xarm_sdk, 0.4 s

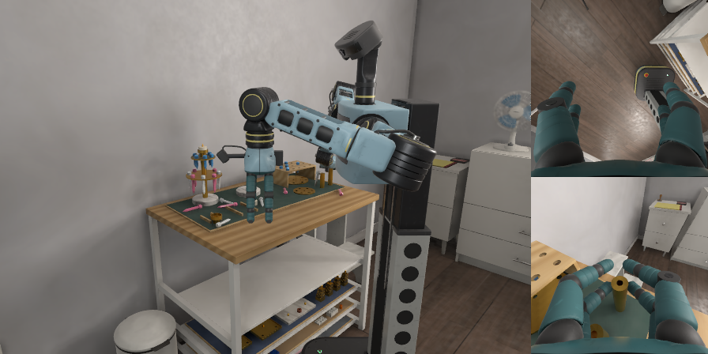R 27 -698 122, -30 -88 -37, -95 32 0, 11, tips 19 -15 130, 19 12 129, -19 18 131, -19 -17 131. L 374 428 316, 0 0 -100, 0 -100 0, 112, tips 19 66 131, 19 -66 131, -19 -66 131, -19 66 131. Base. Camera 357 1202 606, 1 -96 -28, -100 -1 0
right.set_servo_cartesian([26.7, -698.4, 122.5, -179.8, -68.3, -109.1])
right.set_gripper_position(82)
right.move_thumb(18.6, -15.0, 129.8)
right.move_index(18.6, 11.9, 128.7)
right.move_middle(-18.6, 17.7, 131.2)
right.move_ring(-18.6, -17.1, 130.8)
left.set_servo_cartesian([373.7, 428.3, 316.1, 180.0, 0.1, 0.0])
left.set_gripper_position(850)
left.move_thumb(18.6, 66.1, 131.0)
left.move_index(18.6, -66.1, 131.0)
left.move_middle(-18.6, -66.1, 131.0)
left.move_ring(-18.6, 66.1, 131.0)
base.move(0.0, 0.0, 0.0)

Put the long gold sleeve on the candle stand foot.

right.set_servo_cartesian([52.1, -701.1, 178.2, -180.0, -68.2, -105.0])
right.set_gripper_position(0)
right.move_thumb(18.6, -1.1, 123.9)
right.move_index(18.6, -6.7, 119.9)
right.move_middle(-18.6, -8.1, 119.1)
right.move_ring(-18.6, 8.3, 118.8)
base.move(0.1, 0.1, 0.0)
